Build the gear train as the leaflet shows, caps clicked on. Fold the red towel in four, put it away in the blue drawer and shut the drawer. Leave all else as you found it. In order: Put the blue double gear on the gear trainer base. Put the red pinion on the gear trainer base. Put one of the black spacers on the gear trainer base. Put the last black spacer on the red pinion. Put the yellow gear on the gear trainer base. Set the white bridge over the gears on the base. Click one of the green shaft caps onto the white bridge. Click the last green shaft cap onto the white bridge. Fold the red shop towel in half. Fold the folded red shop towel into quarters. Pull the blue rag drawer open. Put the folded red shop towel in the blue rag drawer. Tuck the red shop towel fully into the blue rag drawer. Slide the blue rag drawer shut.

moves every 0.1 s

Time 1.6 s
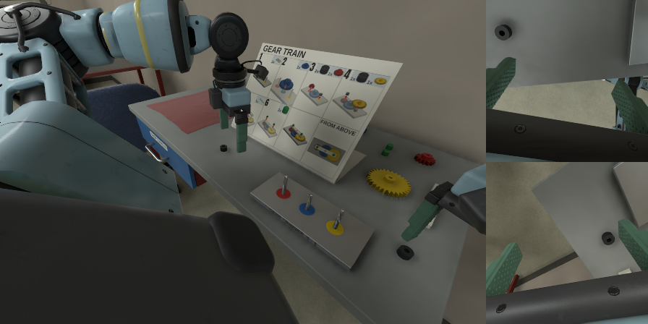C537 R564561276500600500461500592110e578518202 L491561358500600501539501408110e416510344 E567537

hold
E491501
E470503
E438507
E405511
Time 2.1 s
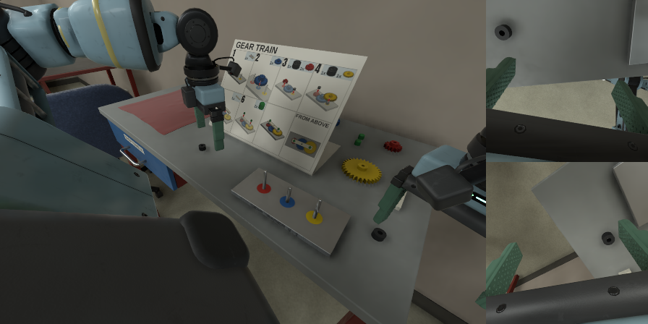C538 R555560286500600500448500585110e581518215 L471561356500600501553501415110e399509330 E559538

E377514
E358516
E351517
E357516
E376514
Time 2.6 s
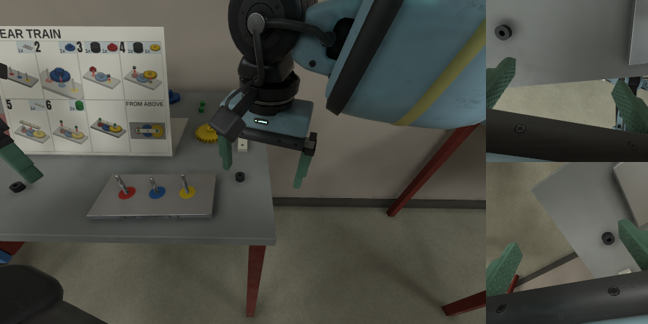C543 R501559310500600500404500527110e568516275 L392559304500600500596501473110e356507236 E516543

E404511
E440507
hold
hold
hold
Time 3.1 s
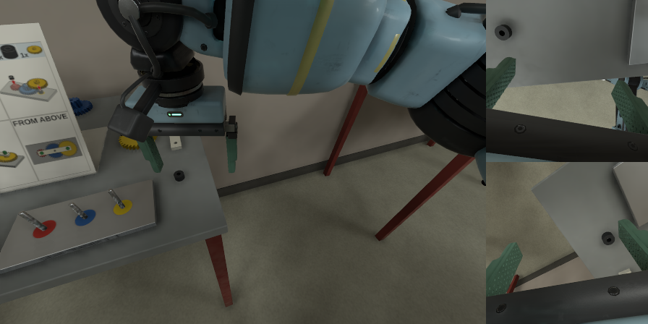C545 R480558308500600500400500500110e553515293 L376558273499600500600501500110e360507198 E500545

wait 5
R500501500
Re500498500 L500501500e499497500
Le499495500
Re501496499 Le498495500
Re501496500 Le498495501
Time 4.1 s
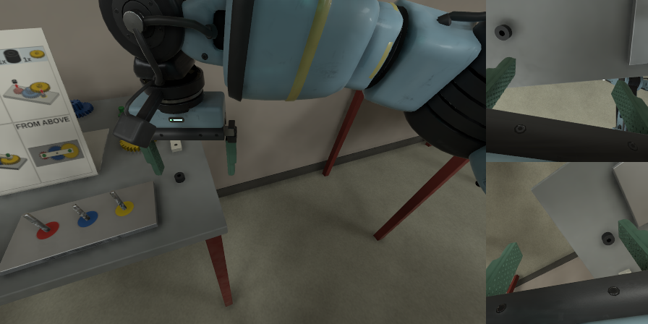C545 R479560309500600500400500500110e553516293 L376560273499600500600501500110e359507199 E500545

Re501494499 Le498493501
Re501494499 L500501500e498492501
Re501493499 Le498491501
Re501493499 Le498490501
Re500492499 Le498490501
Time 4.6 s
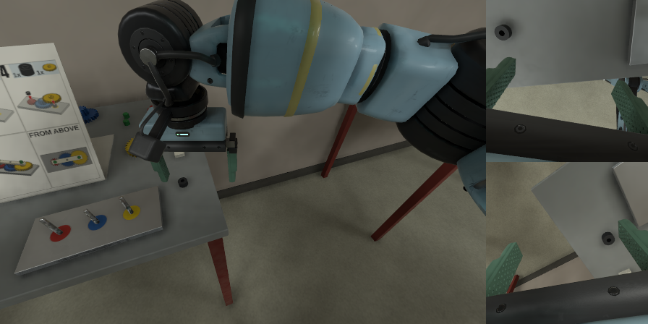C545 R479568311500600500400500500110e554521295 L376568276500600500600500500110e358511201 E500545

R500501500e500492499 L500501499e497489501
Re500491499 Le497488501
Re500490499 Le497487502
Re500490498 Le497488503
Re500489498 Le497488503
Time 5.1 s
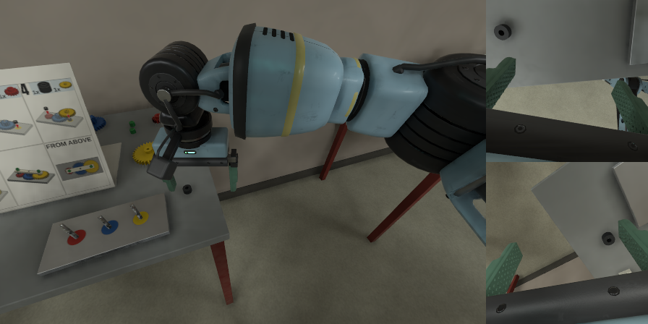C545 R479579314500600500400500500110e554526297 L376579279500600500600500500110e357515205 E500545

Re500489498 Le497488503
Re499489498 Le497487503
R499501500e499489498 L500501499e497487503
Re499488497 Le497488504
Re499487497 Le497489504
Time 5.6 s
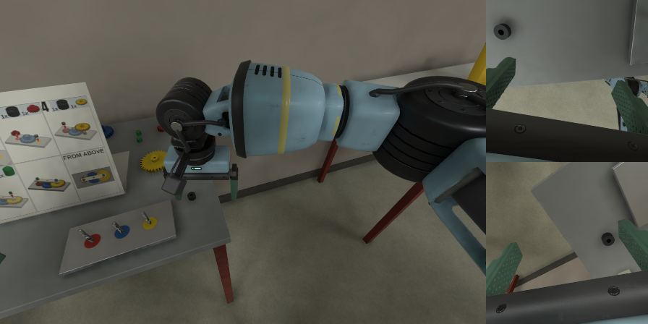C545 R479592318500600500400500500110e553533299 L376592282500600500600500500110e355521210 E500545

Re499488496 Le497490504
Re498489496 L500501499e497491504
Re498488495 Le497491504
Re497487494 Le497492504
Re497486493 Le498493504
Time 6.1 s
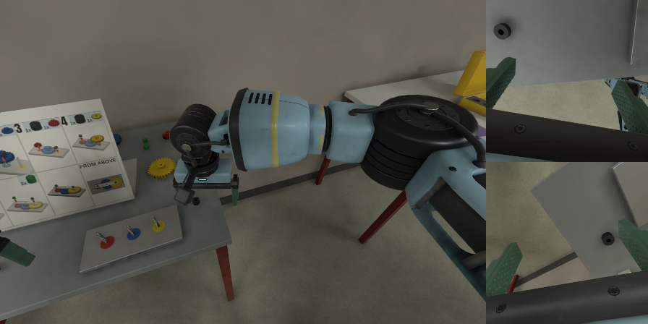C545 R479604322500600500400500500110e552538301 L376604287500600500600500500110e353528216 E500545

Re496487492 Le498494503
R500500499e495488491 L500500499499500501500e499495503
Re495488490 Le499496502
Re495490490 L500500499500500500500e500497501
Re495491491 Le500497500
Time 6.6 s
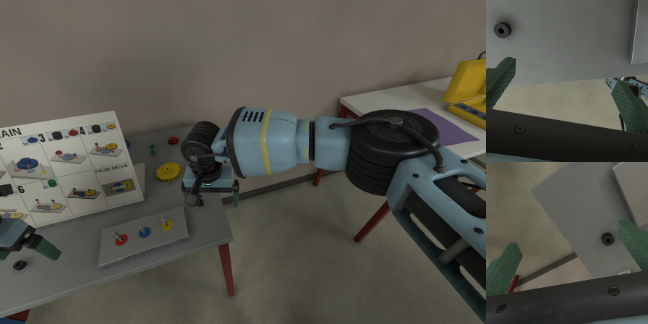C545 R479619331500600500400500500110e549546305 L376619295499600500600501501110e353540226 E500545

Re495492491 Le501498500
R499498500e495493491 Le501498500
Re495493491 Le501498500
Re496495492 Le501499500
R500499500e497495493 L500499500e501499499
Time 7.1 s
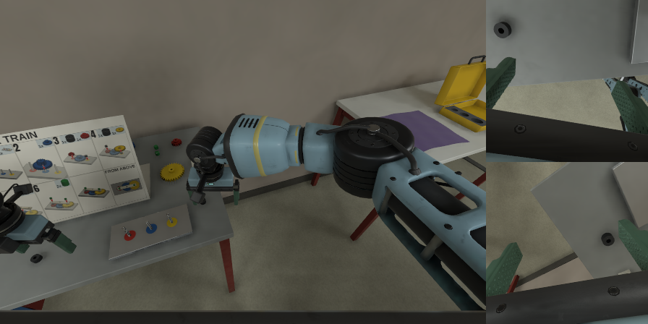C545 R479626337500600500400500500110e546550307 L376626302500600500600500501110e353547233 E500545

Re498496495
R500498501 L500498500
hold
hold
hold
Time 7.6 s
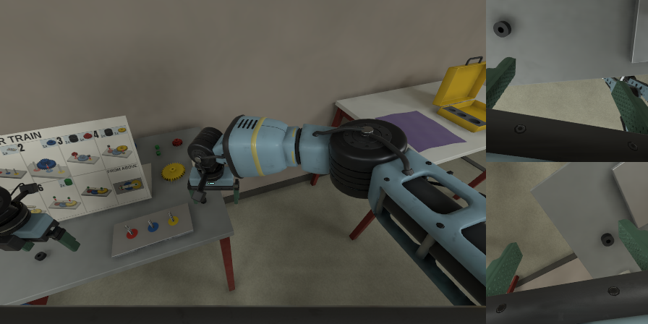C545 R479628339500600500400500500110e545551307 L376628303500600500600500501110e353549234 E500545

hold
hold
R515498497500502500500
R531498493500504500496
R547498491500506500500
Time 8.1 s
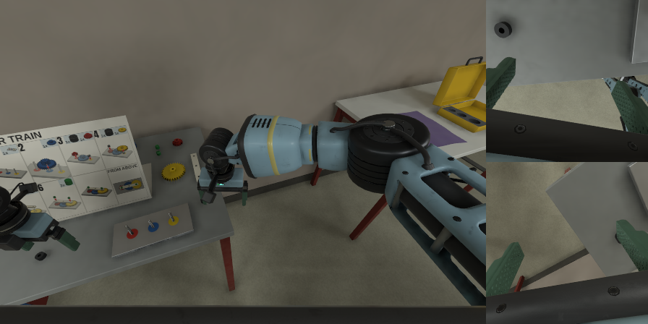C545 R488627337500600500400500504106e553550309 L376628304500600500600500501110e353548234 E500545

R556498488500507500497
R560497487500508500500
R561497486500508500500e559488491
R562498486500508500500e558488486
R561498487500508500495
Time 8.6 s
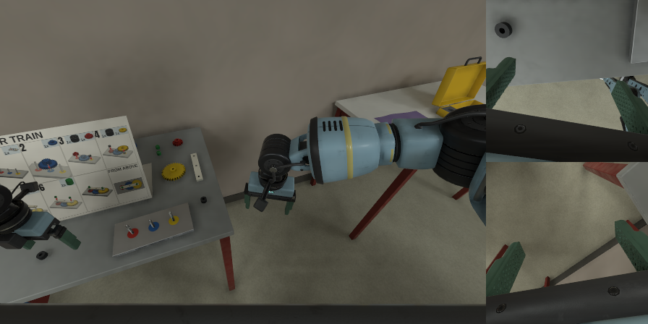C545 R517626332500600501401499517103e584544307 L375628305500600500600500501110e353549235 E500545

R562499486499508499500
R562497487499508500497
R562498487500508500500
R562498486500508499500
R561497486500508499500e545493463
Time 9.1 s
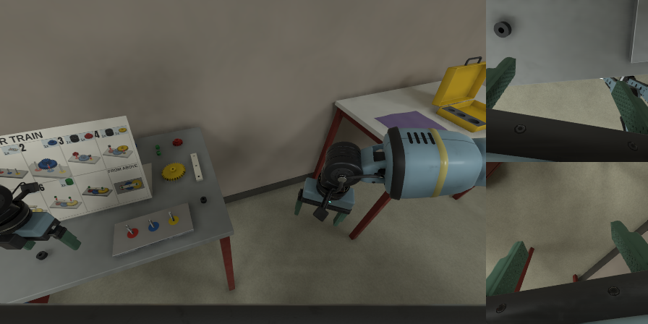C545 R554626323500600501406500533095e614542292 L376628304500600500600500501110e353549235 E500545

R561498486499508500495e542494459
R561498486499508500500
R562498486500508499497
R562499486500508499500
R562498487500508499500
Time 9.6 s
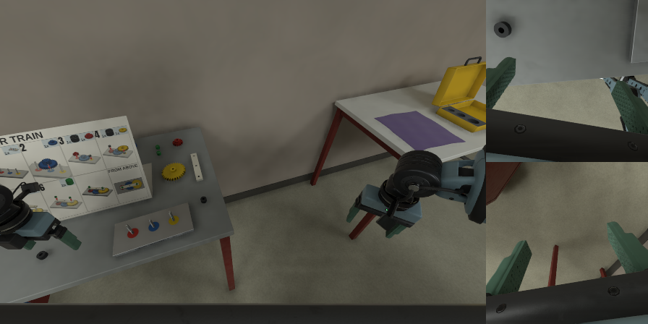C545 R587625316500600500412500547087e635542267 L376628305500600500600500501110e353549235 E500545

R562498487500508500500
R561498486500508500495
R562498486499508499500
R561498486499508499497
R561498486500508500500
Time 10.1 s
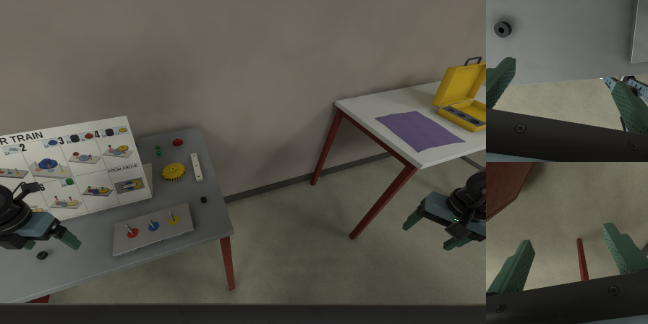C545 R617624309500600500419500558079e644544242 L376628305500600500600500501110e353549235 E500545

R561498486500508500500
R561498486500508499500
R558498487500508499496
R547498490500506499500
R534498493500504500500e499503491
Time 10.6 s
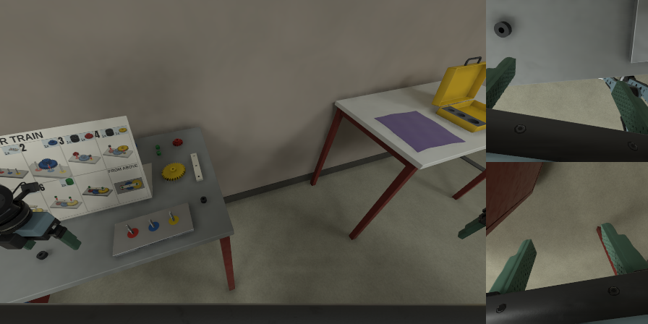C545 R649623302500600500428500569075e645545229 L376628305500600500600500501110e353549235 E500545

R518499496500503500500e499503495
R506500498e499502498
hold
hold
B500500501
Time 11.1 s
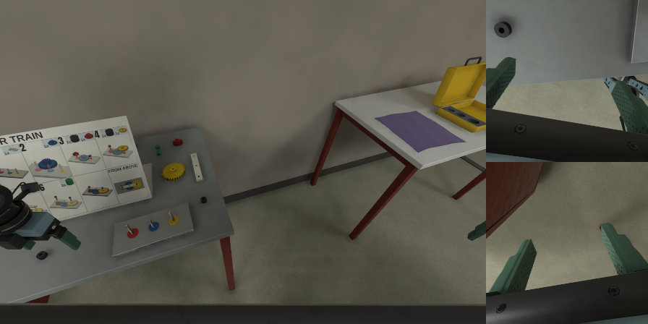C545 R652623301500600500429500571075e645546228 L376628304500600500600500501110e353549235 E500545

B502503507
B506509519
B511516534
B514522547
B517528558
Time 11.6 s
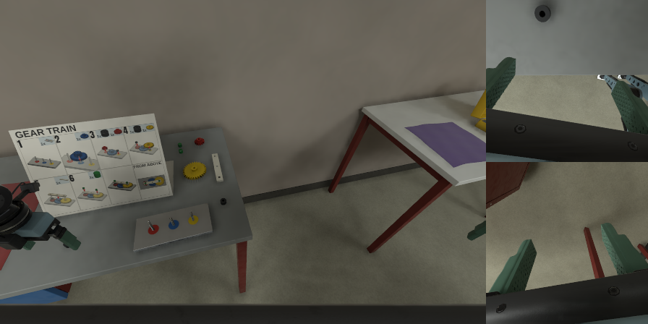C545 R652623301500600500429499571075e645546228 L375628304499600500600501501110e353549235 E500545

B519532566
R499499500 B521534572
B521535574
B521535573
B521534571
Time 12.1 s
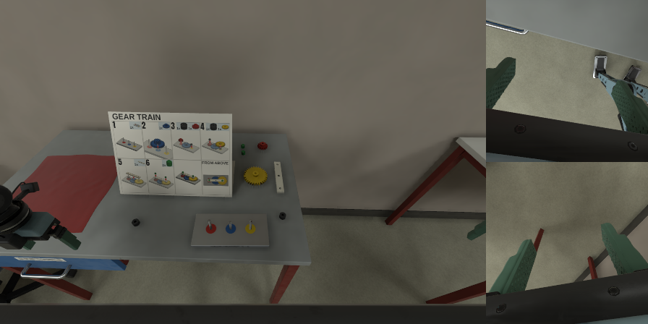C545 R652623301500600500429500571075e647546222 L376628304500600500600500501110e355549237 E500545

B519531565
B516527557
B513521546
B510515533
B506508519
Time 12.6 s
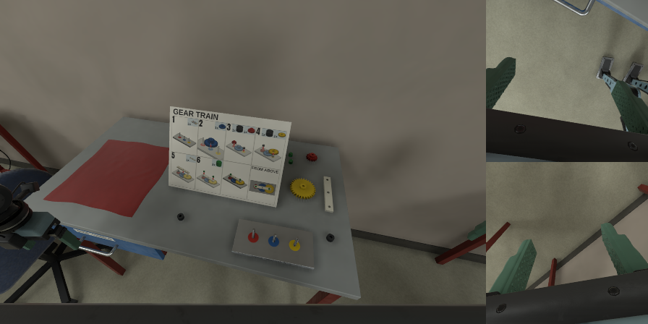C545 R652623301500600500429500571075e646546226 L376628304500600500600500501110e354549235 E500545

B503503508
B506501510
B515503523
B524506538
B533508551
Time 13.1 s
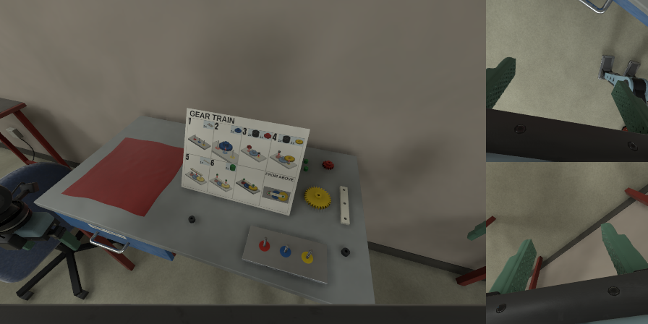C545 R652623301500600501429499571075e646546224 L375628305499600500600501501110e354549236 E500545

B539510561
B543512568
B545513572
B546513574
B546513573
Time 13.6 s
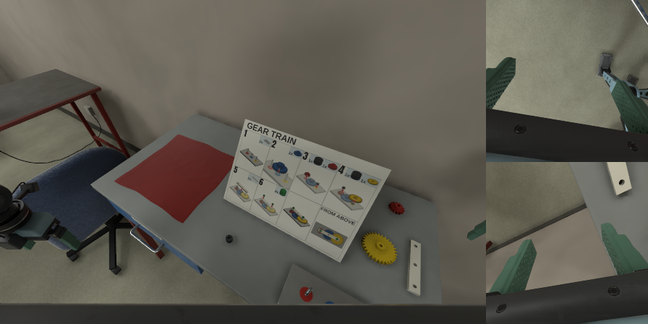C545 R652623301500600500429500571075e646546221 L375628304500600500600500501110e354549236 E500545

B543512569
B538511562
B533509553
B526506541
B517504527
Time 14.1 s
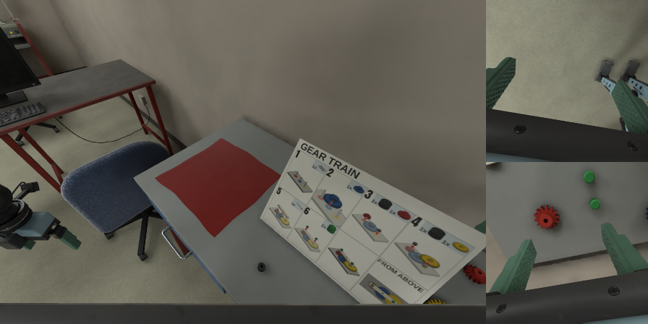C545 R652623301500600500429500571075e646546227 L376628304500600500600500501110e354549234 E500545

B508502514
hold
hold
hold
hold
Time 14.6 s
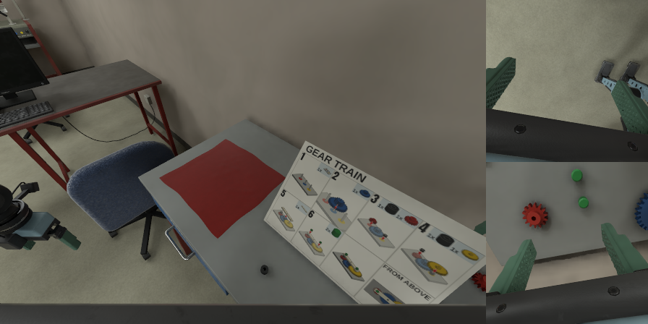C545 R652623301500600500429500571075e645546228 L376628305500600500600500501110e353549235 E500545

hold
hold
hold
hold
hold
R492503514
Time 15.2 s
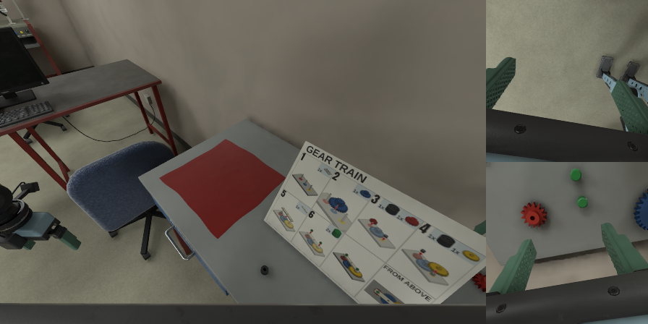C545 R652623301500600500429500571075e645546228 L376628304500600500600500501110e353549235 E500545

R482507528
R473510542
R469512550
R466513554
R466512552e481498558
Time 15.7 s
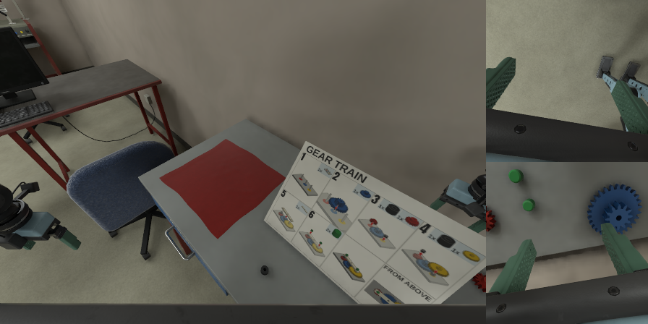C545 R638628323500600500429500571075e641544253 L376628304500600500600500501110e353549235 E500545

R472510542e481499547
R480507532
R490504517
hold
hold
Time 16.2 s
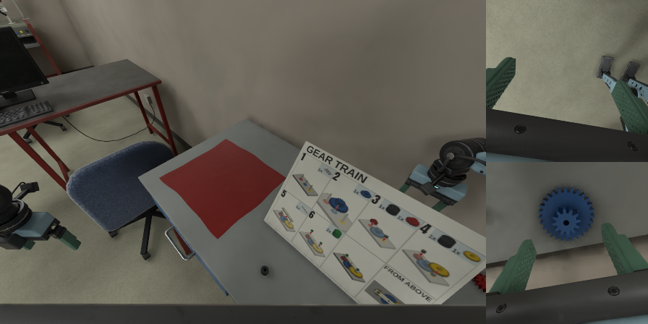C545 R629631337500600500429500571075e634544268 L376628304500600500600500501110e353549235 E500545

hold
R500507500500496500497
R501516500500492500493
R501522500500490500500
R501524501500489500500
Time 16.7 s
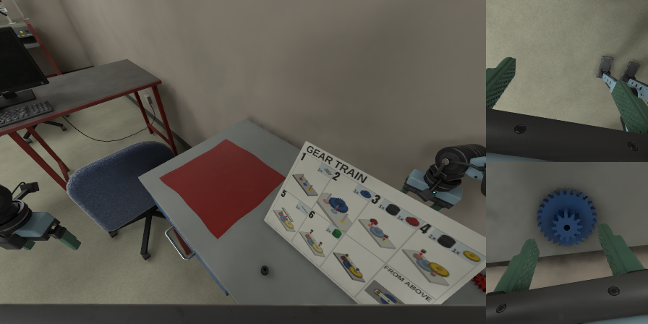C545 R630637337500600500423500564068e634546269 L376628304500600500600500501110e353549235 E500545

R501523501500492500500
R501521500500496500500
R500519500
R499517500
R500510500
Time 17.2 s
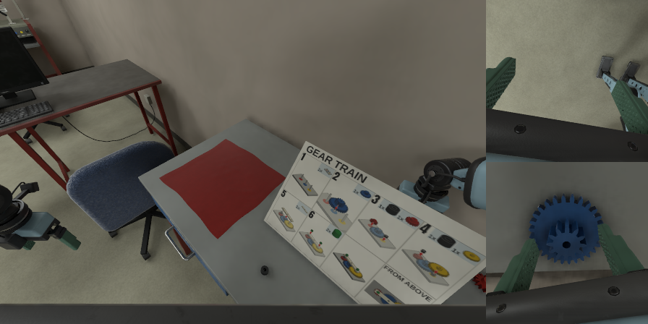C545 R630648337500600500418500557068e631552273 L376628304500600500600500501110e353549235 E500545

hold
hold
R500499500500500500460
R500500500500500500460
R500500500500500500460
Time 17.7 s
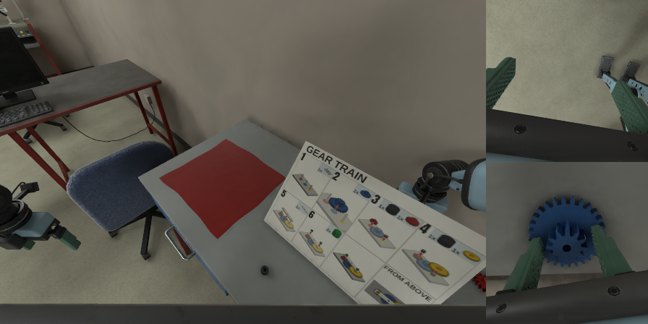C545 R630649337500600500418500557047e631552273 L376628304500600500600500501110e353549235 E500545

R500500500500500500460
R500500500500500500490
R500500500500500500490
R500500500500500500490
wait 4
R500486500500501500500
R501471499
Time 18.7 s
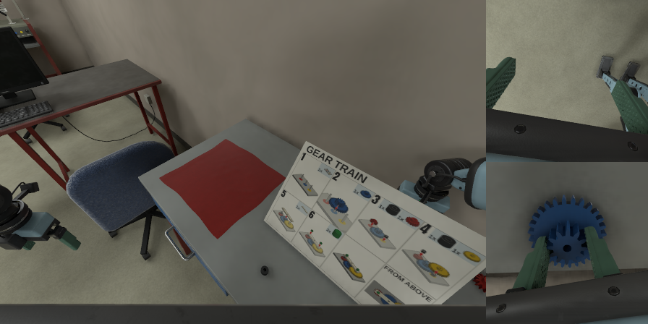C545 R630647337500600500418500558040e631551272 L376628304500600500600500501110e353549235 E500545

R506458492500502500500
R514456482500503500500e517479471
R524469469500504500500
R531486458500503500500
R535497452499503500500
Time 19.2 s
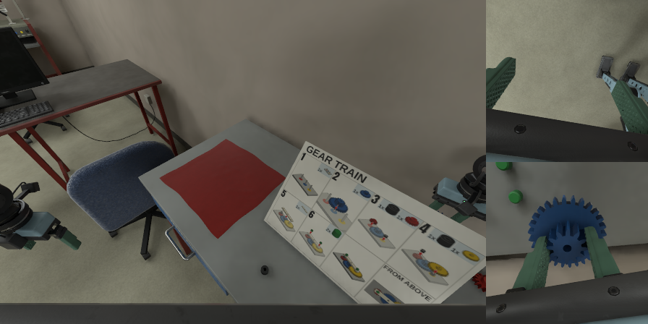C545 R641630322500600501422500562040e641544255 L376628304500600500600500501110e353549235 E500545

R533497456500503500500
R526498464500503500500
R519499474
R511499487
hold
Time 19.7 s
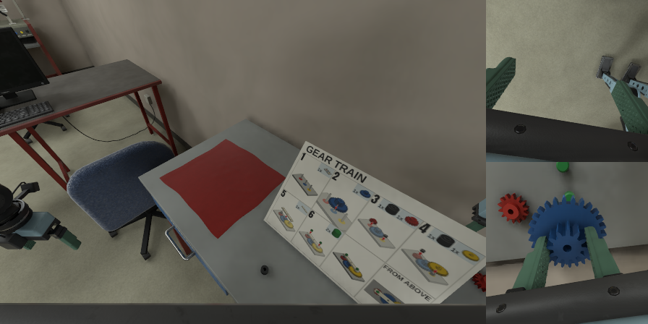C545 R652630308500600501424500565040e645545238 L376628305500600500600500501110e353549235 E500545

R500500500
hold
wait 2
B496499496
B485497485
B470495470
